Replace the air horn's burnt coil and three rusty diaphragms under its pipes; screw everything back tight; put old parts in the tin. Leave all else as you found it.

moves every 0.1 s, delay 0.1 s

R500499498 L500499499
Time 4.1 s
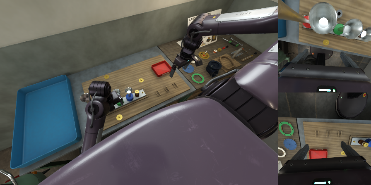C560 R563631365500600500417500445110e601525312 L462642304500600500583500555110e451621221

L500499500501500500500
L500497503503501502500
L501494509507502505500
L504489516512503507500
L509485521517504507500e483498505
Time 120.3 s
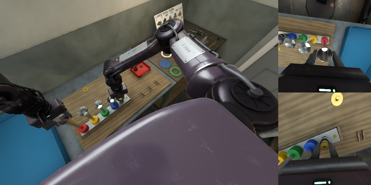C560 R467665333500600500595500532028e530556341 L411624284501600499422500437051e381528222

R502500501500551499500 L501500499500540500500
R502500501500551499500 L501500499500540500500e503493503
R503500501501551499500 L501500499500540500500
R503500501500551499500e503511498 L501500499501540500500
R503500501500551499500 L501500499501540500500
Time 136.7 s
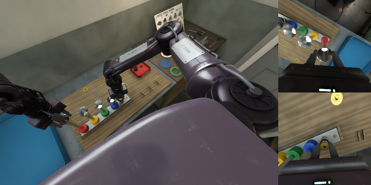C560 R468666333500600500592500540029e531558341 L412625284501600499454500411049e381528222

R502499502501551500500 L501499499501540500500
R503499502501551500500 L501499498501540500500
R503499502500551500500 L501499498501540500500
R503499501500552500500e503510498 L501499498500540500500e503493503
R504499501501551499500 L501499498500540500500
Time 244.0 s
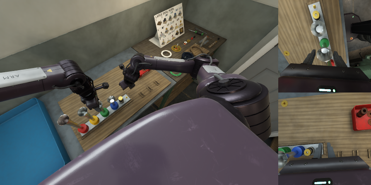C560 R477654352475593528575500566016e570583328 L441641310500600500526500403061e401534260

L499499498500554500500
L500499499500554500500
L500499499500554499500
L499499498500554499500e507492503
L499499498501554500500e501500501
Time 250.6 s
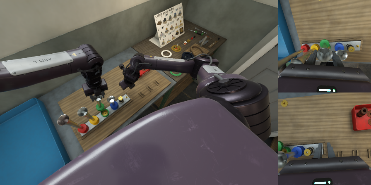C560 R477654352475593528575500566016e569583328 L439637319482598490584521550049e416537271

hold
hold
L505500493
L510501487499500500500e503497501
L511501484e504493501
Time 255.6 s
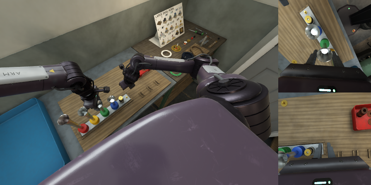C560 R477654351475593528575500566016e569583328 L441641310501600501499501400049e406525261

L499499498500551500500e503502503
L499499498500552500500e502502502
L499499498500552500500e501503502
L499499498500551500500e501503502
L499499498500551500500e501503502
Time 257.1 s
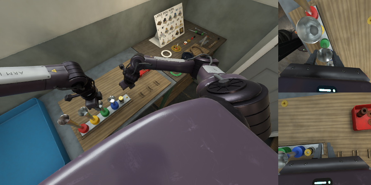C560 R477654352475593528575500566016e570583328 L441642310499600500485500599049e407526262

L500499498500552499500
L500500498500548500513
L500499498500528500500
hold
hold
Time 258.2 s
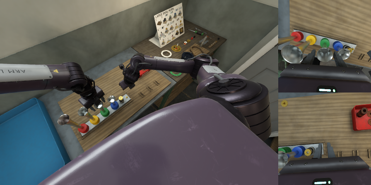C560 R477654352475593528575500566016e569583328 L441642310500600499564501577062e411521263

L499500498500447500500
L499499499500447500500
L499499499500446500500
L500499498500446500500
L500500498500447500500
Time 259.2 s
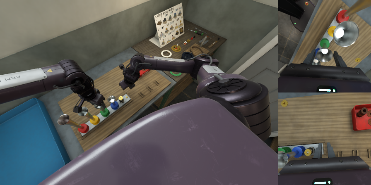C560 R477654352475593528575500566016e570583328 L441642310501600500403501525062e399538259

L500500498500446501500
L500500498500446500500
L499500498500446500500e500502500
L499499498500447500500
L500498499500447500500e501497501
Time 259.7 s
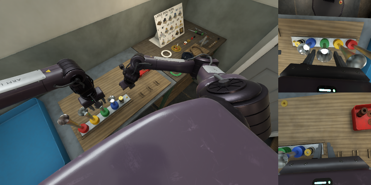C560 R477654352475593528575500566016e570583328 L441642310500600500429500430062e398544258

L500500498500446500500
L500499498500446500500e502499501
L500500498500446500460e501500501
L500499499500447501460e501498502
L500500498500451500460e501500501
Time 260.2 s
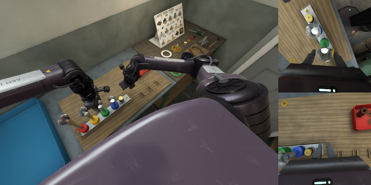C560 R477654352475593528575500566016e570583328 L441642310500600500524500403062e397544258

L499499499500470500500
L500499498500495500460
L500499498500522500490
L500499498500544500490
L500499498500552500490e504486503
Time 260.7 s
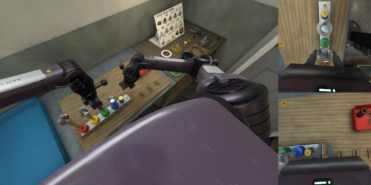C560 R477654352475593528575500566016e570583328 L441642310500600500553500415049e398543258

L500499498500553500500
L500499498500553500500
L500499498500553500500
L500499498500553500500
L500499498500554500500
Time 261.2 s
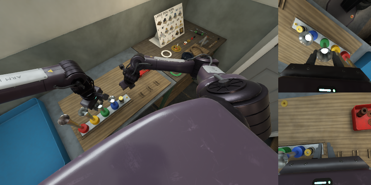C560 R477654352475593528575500566016e570583328 L441642310500600500456500410049e400536259

L500499497500553500500
L500499497500553500500
L500499497500554500500
L500499497500553500500e513484505
L500499497500553500500e510489504
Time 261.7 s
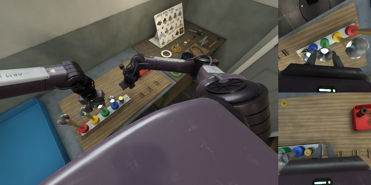C560 R477654351475593528575500566016e570583328 L441642310500600500402500481049e404529261

L499499497500553500500e502498501
L499499497500553500500e499502500
L499499497500553500500e501501501
L499499497500553500500e500502501
L499499498500553500500e501500501
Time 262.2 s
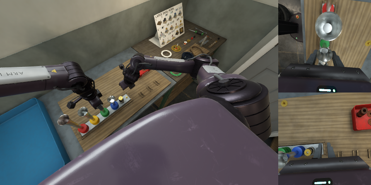C560 R477654351475593528575500566016e569583328 L441642310500600500441500581049e406526262

L499499498500553500500e501501501
L499499498500553500500
L499499498500553500500
L499499498500549500513
L499499498500529500500
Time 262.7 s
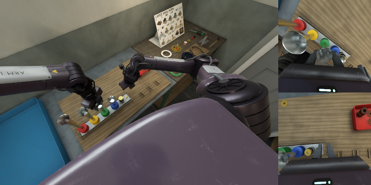C560 R477654352475593528575500566016e569583328 L441642310500600500538500592049e409523263

hold
hold
hold
hold
hold
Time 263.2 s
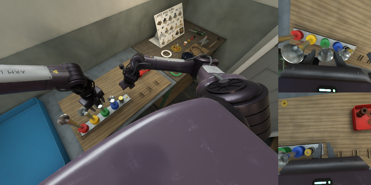C560 R477654352475593528575500566016e570583328 L441642310500600500560500580062e410521263

hold
hold
hold
L500499498500477500500
L500499498500454500500
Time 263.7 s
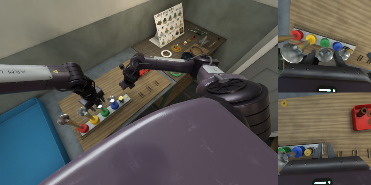C560 R477654352475593528575500566016e569583328 L441642310500600500556500583062e410521263

L499500498500447500500
L499500499500447500500
L499499499500446500500
L500499498500446500500
L500500498500447501500
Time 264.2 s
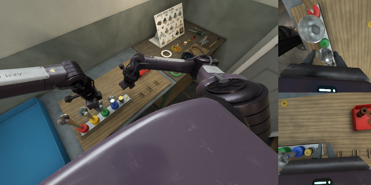C560 R477654352475593528575500566016e570583328 L441642310500600500459500591062e404530261

L500500498500447501500e495514499
L500499498500446500500
L500499499500446500500
L500500499500447500500
L500500498501446500500
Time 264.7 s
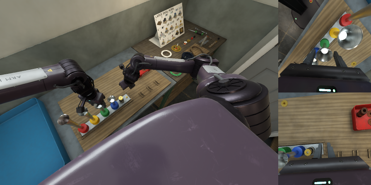C560 R477653352475593528575500566016e570583328 L441642310500600499401500511062e399538259

L500499498500446500500e495512497
L500499498500447500500
L499500499500447501500e501504501
L500500498500446500500e501500501
L500499499500446500500e501499501
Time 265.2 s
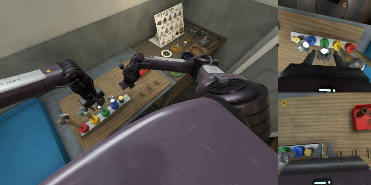C560 R477653352475593528575500566016e570583328 L441642310500600500432500427062e398544258

L500500498500446500500e502503501
L500499498500447500500e501498501
L500499498500447500460
L500499499500446500460e501500501
L499500498500450500460e501498501
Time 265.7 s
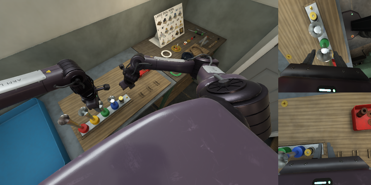C560 R477654352475593528575500566016e570583328 L442642310500600500538500407062e397545258

L500499499500471500500
L500499498500495500460
L500499498500522500490
L500500499500544500490
L500500498500552500490
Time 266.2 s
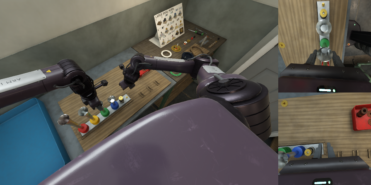C560 R477654352475593528575500566016e570583328 L441642310500600500549500413050e398543258

L500500498500553500500
L500499498500553500500
L501499498500553500500
L501499498500553500500
L500499498500554500500e508484504
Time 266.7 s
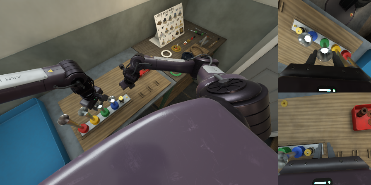C560 R477654352475593528575500566016e570583328 L441642310500600500451500413050e400537259

L500499497500554500500
L500499497500553500500
L500499497500553500500
L500499497500553500500
L500499497500553500500
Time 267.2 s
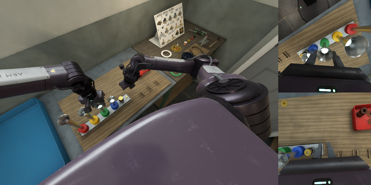C560 R477654351475593528575500566016e570583328 L441642310500600500400500497050e404529261

L499499497500553500500e504497502
L499499497500553500500e500503501
L499499497500553500500e502501502
L499499497500553500500e501501501
L499499497500553500500e501501501
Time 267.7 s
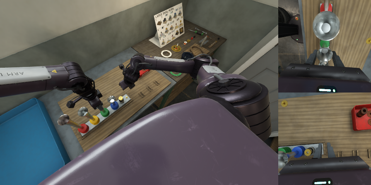C560 R477654351475593528575500566016e569583328 L441642310500600500446500584050e406526262

L499499498500553500500e502501502
L499499498500553500500
L499499498500553500500
L499499498500549500512
L499499498500529500500
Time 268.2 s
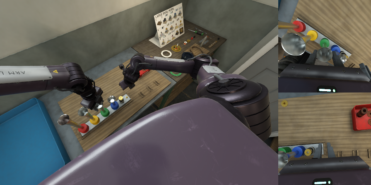C560 R477654352475593528575500566016e569583328 L441642310500600500542500591050e409523263

hold
hold
hold
hold
hold
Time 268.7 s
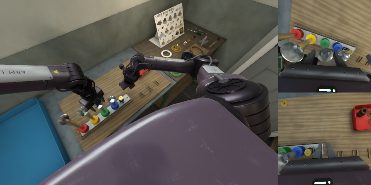C560 R477654352475593528575500566016e570583328 L441642310500600500556500583062e411521263

hold
hold
hold
hold
L499500498500477500500
L500500498500454500500
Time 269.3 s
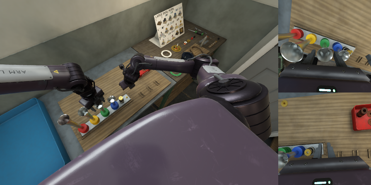C560 R477654352475593528575500566016e570583328 L441642310500600500556500583062e411521263

L500499499500447500500
L499499499500447501500
L499500498500446501500
L500500498500446500500
L500499499501446500500
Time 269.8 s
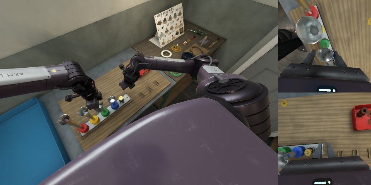C560 R477654352475593528575500566016e570583328 L441642310500600499474501597062e404530261

L500499498501446500500
L500500498500447500500e496514499
L500500498500447500500
L500499499500446500500
L500499499500446500500
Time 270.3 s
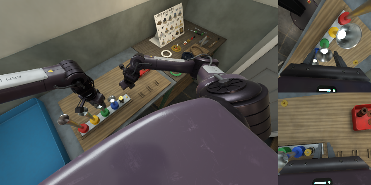C560 R477654352475593528575500566016e570583328 L441642310500600500404500527062e400538259

L500500498500446500500
L500500498500447500500e499512499
L499499498500447500500e500502500
Re498500500 L500499498500446500500e501501501
L500499499500446500500e501499501
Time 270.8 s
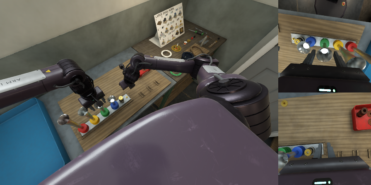C560 R477653352475593528575500566016e570583328 L441642310501600500435500424062e397544258

L500500499500447500500e501502501
L500499499500447500500e503499502
L500500498500446500500
L500499498500446500500e500502500
L499499498500446500460e501498501
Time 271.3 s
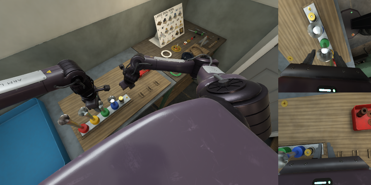C560 R477654352475593528575500566016e570584328 L441642310500600500523500403062e397545258

L499499499500446500460e503498502
L500500498500450500460e503500502
L500500498500471500500
L500499498500495500460
L500499498500522500490
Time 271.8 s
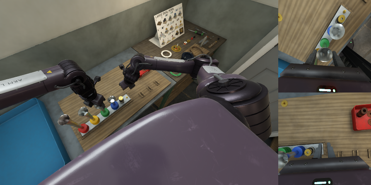C560 R477654352475593528575500566016e570584328 L441643310500600500594500465049e397545258

L500499498500544500490
L500499498500552500490e504486503
L500499498500553500500
L500499498500553500500
L500499498500553500500
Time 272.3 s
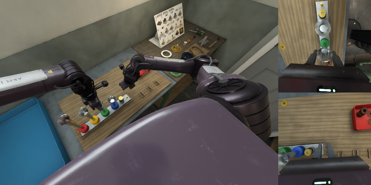C560 R477654352475593528575500566016e570584328 L441643310500600500554500416049e399539259

L500499498500553500500
L500499498500554500500
L500499498500554500500
L500499498500553500500e511484505
L500499498500553500500
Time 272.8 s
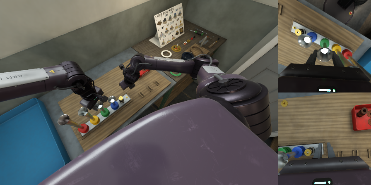C560 R477654352475593528575500566016e570584328 L441643310500600500446500416049e402533261

L500499498500553500500
L500499498500553500500e507493503
L500499497500553500500e502499501
L500499497500553500500e500502501
L499499498500553500500e501499501
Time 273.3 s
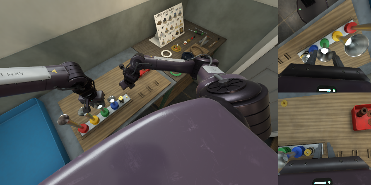C560 R477654352475593528575500566016e570583328 L441642310500600499400500491049e406526262

L499499498500553500500e501500501
L499499498500553500500e499502500
L499499498500553500500e501500501
L499499498500553500500e499501500
L499499498500553499500e500500500
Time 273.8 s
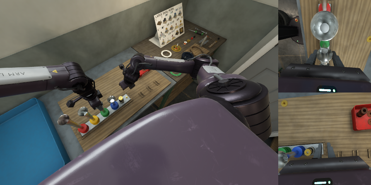C560 R477654351475593528575500566016e569583328 L441643310500600499441500581049e407526262

L499499498500550499500e500501500
L499499498500531500500
hold
L501499498500506500500
hold
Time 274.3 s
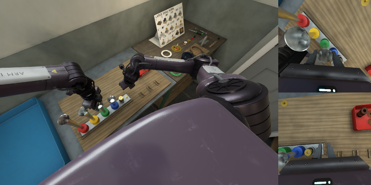C560 R477654352475593528575500566016e570583328 L441642310500600500511500599049e406526262

hold
L501499498500503500512
hold
hold
hold
hold
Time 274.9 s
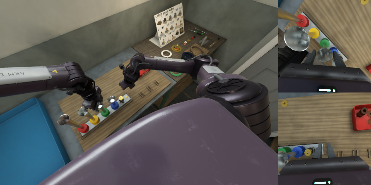C560 R477653352475593528575500566016e570583328 L442642310500600500514500599061e407526262

L499499498
R501499500 L498497498
R508499506 L499488499500501500500
R516499513 L501479500500503500500
R524499519 L506476505501508500500
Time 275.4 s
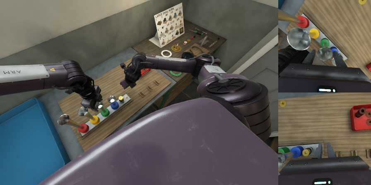C560 R479653353475593528575500566016e571583328 L441640310500600499516501599061e407524262

R529499523 L512479512500513500500
R525499521 L517487519500516500500
R518500516 L521496522500517500500
R509499508 L523502520500517500500
L523507515500516500500
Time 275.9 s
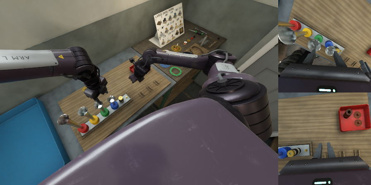C560 R492654365475593528575500566016e580577326 L449632320499600500542501591061e414520265

L515513507500514500500
L506517500501512500500
L502515498501508499500
L500509498500505499500
L499505499
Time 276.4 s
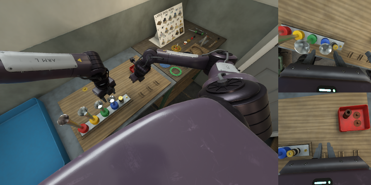C560 R492653365475593528575500566016e581576326 L456639323500600500561500579061e422524271

L500502498501501500500
hold
L500499498
hold
hold
L500507499500505500500
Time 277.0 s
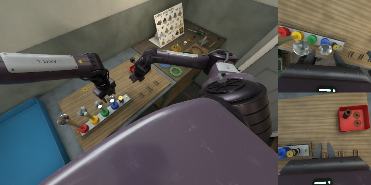C560 R492653365475593528575500566016e581576326 L456640323500600500563500578061e422524271

L501514500500510500500
L501516500500512500500
L500515499500511500500
L500514498500510500500
L499512498500508500500
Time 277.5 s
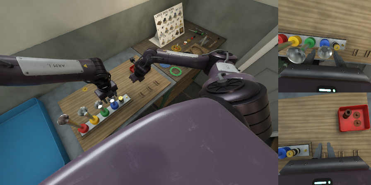C560 R492653365475593528575500566016e581576326 L456647323500600500575500567061e425528273

L500507498500505500500
hold
hold
L499499499501500500460
L499499499501500500460
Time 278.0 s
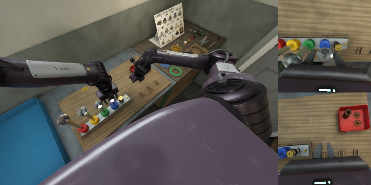C560 R492653365475593528575500566016e581576326 L456651323500600500580500560061e427530274

L500499498500500500460
L500499498
hold
L499499498500500500460
L499499498500496500490
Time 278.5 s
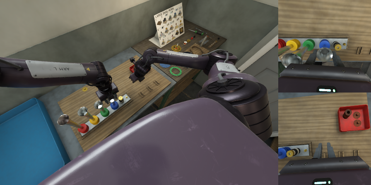C560 R492653365475593528575500566016e581576326 L456651323500600500580500560051e426530274

L499499498500478500490
L499499498500458500490
L499499498500450500500
L499499498500449500500
L499499498500448500500
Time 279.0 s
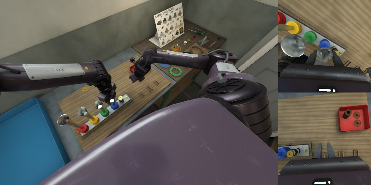C560 R492653365475593528575500566016e581576326 L456651323500600500529500596051e422534273

L499499498500448500500
L499499498500448500500
L499499498500449500500
L499499498500449500500
L499499498500448500500
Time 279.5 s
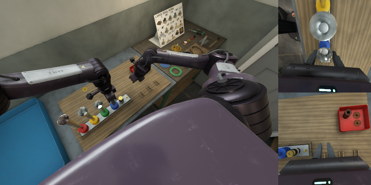C560 R492653365475593528575500566016e581576326 L456651323500600500443500582051e416544272

L499499498500448500500
L499499498500449500500
L499499498500449500500
L500499498500448500500
L500499498500448500500
